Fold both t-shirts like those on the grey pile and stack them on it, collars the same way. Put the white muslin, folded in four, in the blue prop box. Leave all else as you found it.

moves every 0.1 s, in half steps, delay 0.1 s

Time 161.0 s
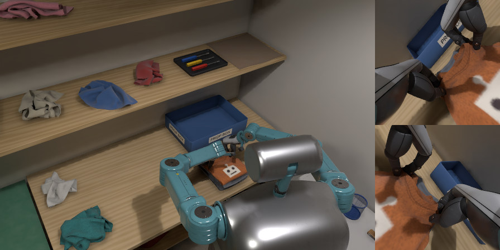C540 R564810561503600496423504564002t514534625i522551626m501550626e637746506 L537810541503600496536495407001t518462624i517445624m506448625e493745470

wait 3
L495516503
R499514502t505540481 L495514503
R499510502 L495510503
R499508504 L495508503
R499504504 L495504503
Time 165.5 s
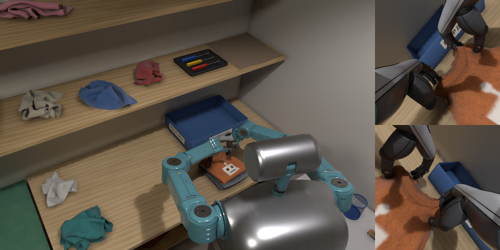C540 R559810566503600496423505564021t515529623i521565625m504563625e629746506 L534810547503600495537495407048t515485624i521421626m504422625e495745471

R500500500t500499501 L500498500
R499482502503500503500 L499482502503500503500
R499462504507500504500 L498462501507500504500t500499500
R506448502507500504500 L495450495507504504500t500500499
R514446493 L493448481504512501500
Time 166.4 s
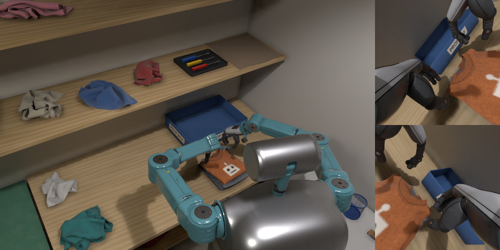C540 R567794563500600501423500564036t515521624i521573625m504573625e643740507 L530794539500600501525501403048t515484624i521421626m504422625e483737467

R547468477498506499500t500496500 L462474442498518499500
R547468477498506499500e556476490 L457478443498516499500
R547472477500506500500 L455480445498516499500
R547476477500506500500 L453484444498516499500
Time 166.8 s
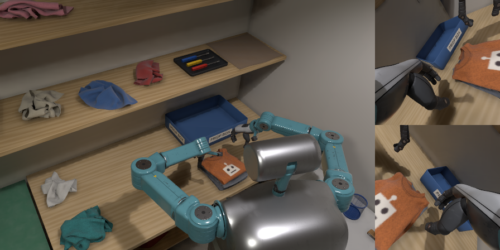C540 R577787558500600501426500568048t515515624i521578625m504579625e656735506 L522788526500600501512501401048t515484624i521421626m504422625e468733457

R545482479498506499500 L450488445498516499500
R543488478498506499500 L449490449500514500500e454484438
R538492481498506499500 L452494454500512500500
R533496484500504500500 L459496460498510499500
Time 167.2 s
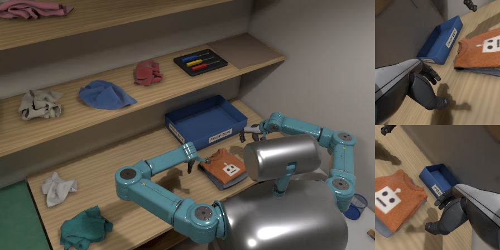C540 R586783554500600500430500571048t515515624i521578625m504579625e666733502 L511785515500600501501501400048t515484624i521421626m504422625e457731443

R520498489500502500500 L476500475498506501500
R507500496 L489500493
hold
hold
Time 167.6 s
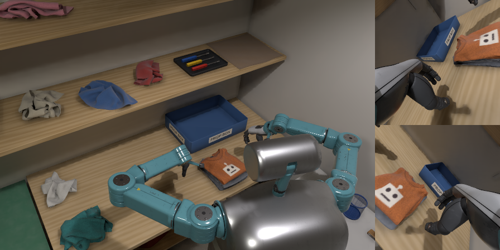C540 R590783552500600500431500572048t515515624i521578625m504579625e671733500 L507785511500600500497500400048t515484624i521421626m504422625e452730436

hold
hold
R496502501500498500500t500506500i500495500m500496500 L515500504500504500500
R490502499500496500500t500512500i500490500m500490500 L529502508
R485504500500494500500t500511500i500489500m500489500 L537502510500506500500
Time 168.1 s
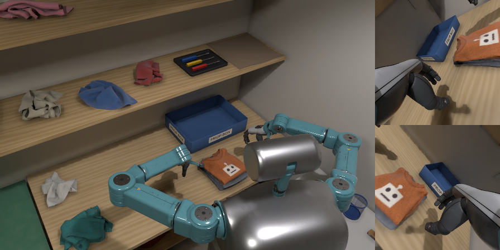C540 R590783552500600500430500572046t515517624i521577625m504578625e671733500 L508785511500600500496500400048t515484624i521421626m504422625e453730437

R485504500500494500500t500503499i500499500m500499500 L539502510500506500500
R484506498500494500500t501513497i500492498m500497499 L542502513500506500500
R482506499500492500500t500502500i500497500m500496500 L544504514501508498500
R482508499500492500500t501508498i500494499m500496499 L546506514501508498500
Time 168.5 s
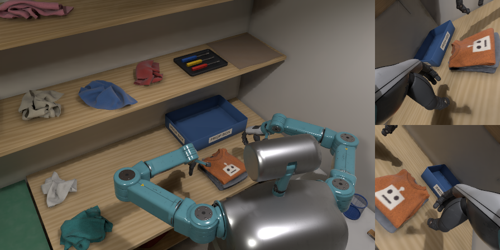C540 R587784552500600500427500569026t515528623i521568625m504570625e669733501 L516785513500600500492500400048t515484624i521421626m504422625e457731443

R480510499500492500500t500496501i500502501m500500501 L548506513500508500500e524500533
R480512499500492500500t500500501i501500500m500500501 L550506513500508500500e530498537
R479512501500492500500t501509497i500494498m500496499 L550508515500508500500
R477512500500492500500t500500501i500500501m500499500 L550510515500508500500
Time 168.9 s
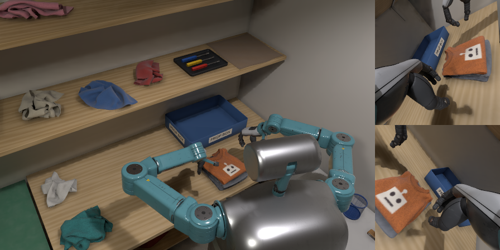C540 R582786552500600500423500564021t516530624i521565625m504567625e665734503 L526787516500600500486500401048t515484624i521421626m504422625e462731450

R477514500500492500500t499495501m500500501 L550510513500510500500
R478514498500492500500m500501501 L552510514500510500500
R477516500500490500500 L552512516500510500500
R475516500500488500500 L551514518500510500500
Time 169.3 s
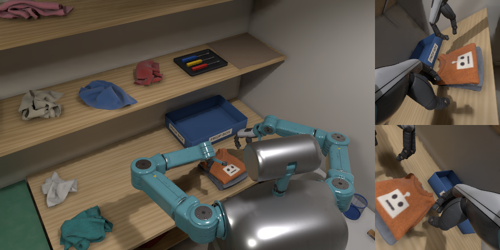C540 R578788551500600500419500559021t515530624i521565626m504566626e661736504 L537789519500600499479499402048t515484624i521421626m504422625e469733458

R473516499500486500500 L553516518501512498500
R471518499500486500500 L557518519501516498500e540506527
R471520499499486502500 L557522519502516501500e542506528
R473522499500486500500 L549526517502514501500
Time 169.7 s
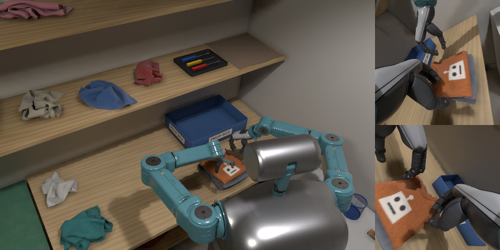C540 R572792551501600500414501551022t515528624i521565626m504566625e656738505 L549792523500600499470499405048t515484624i521421626m504422625e478735464

R477524500500486500500 L540530515500514500500
R481524503500488500500 L526530511501512498500
R487526503500490500500e481508501 L517530507501510498500
R493532504500494500500 L508532502500506500500
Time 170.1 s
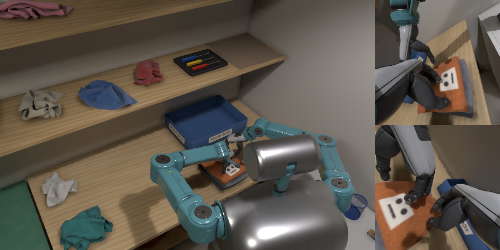C540 R567797551500600499409501542022t515528624i521565626m504566625e650741506 L557798527500600499460499408048t515484624i521421626m504422625e485739468

R495534503 L502534501
R497538503 L500536500
R497534503 L498534499
R498522501 L500520500
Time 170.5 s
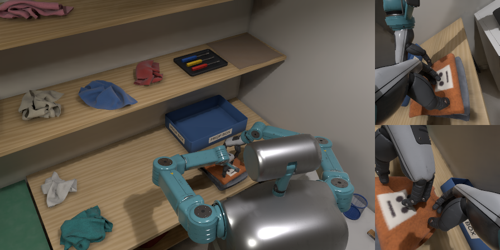C540 R566804552500600499408501540022t515528624i521565626m504566625e647744506 L558806527500600499458499409048t515484624i521421626m504422625e487743468

L500508500
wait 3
Lm500499501
hold
R499500502i500501499
R496502507
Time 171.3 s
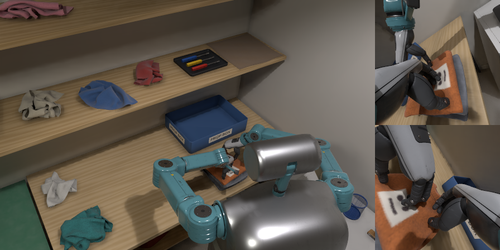C540 R565807552500600500408501540022t515528624i521565626m504566625e646746505 L558808527500600500458500409048t515484624i521421626m504422625e487744468

R493502513500502500500
R490502514502504501500
R490500516502506501500i500500501 L500502500500502500500i501501499m500499500
R489500520500506500500
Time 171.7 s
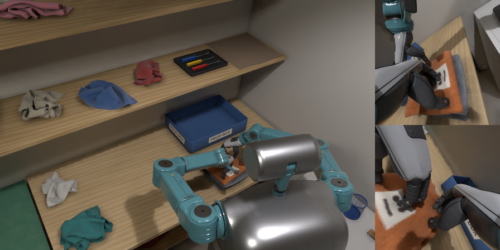C540 R564807554500600500409500541022t515528624i521565625m504566625e644746506 L558808527500600500458500409048t515484624i521421626m504422626e487744468

R487502519500506500500 L500502500500500500500
R487502519500506500500
R486502521502506501500 Li500499500
R486502523502506501500
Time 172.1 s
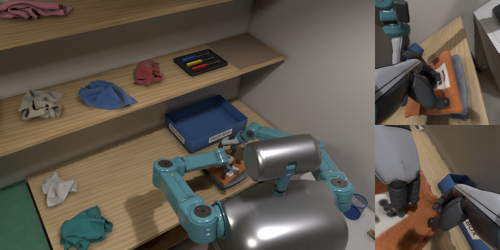C540 R561808558500600500411500545022t515528624i521565625m504566625e639746506 L558808527500600500458500409047t515484624i522422625m504421625e487744467

R484502523501506502500i500502500 Li499499501
R486502523505506503500
R486502521507506504500
R486502521509506505500 Li500501500
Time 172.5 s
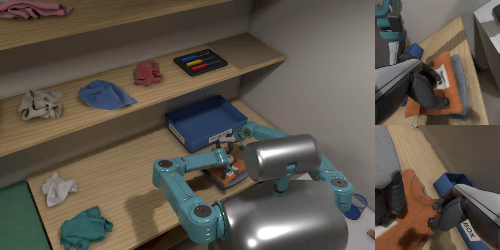C540 R558808563499600501413498549022t515528624i521565625m504565625e634747506 L558808527500600500458500409048t515484624i521421625m504421625e487744467

R485502519507506506500
R487502519507506506500
R487502519507506504500i500499500 L500500500
R487502517507506504500i500499500
